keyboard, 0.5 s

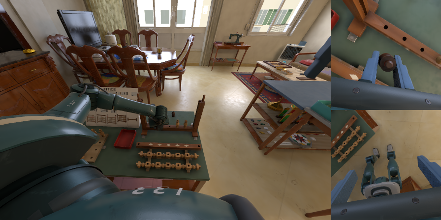R 305 70 156, 0 100 0, 86 0 -51, 110. L -50 537 466, -13 91 40, 96 2 28, 25. Base. Head 31 41. Camera 660, 0 65 76, 100 0 0

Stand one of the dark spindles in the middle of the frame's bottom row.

L> d72 f24 w53 e16 x10
